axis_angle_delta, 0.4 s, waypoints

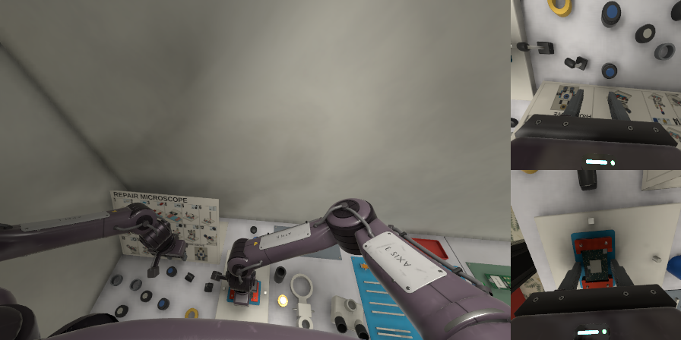R 259 59 39, 0 0 -100, 100 0 0, 55. L 334 323 97, 0 0 -100, 1 100 0, 46. Base. Head 5 48. Camera 134 10 836, 67 6 -74, 9 -100 0

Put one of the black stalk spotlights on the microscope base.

right position: 0.0 0.1 1.2
left position: -0.2 -0.1 -0.2; rotation: -0.20 0.06 -0.98 4.2
base: 0.0 0.0 0.0
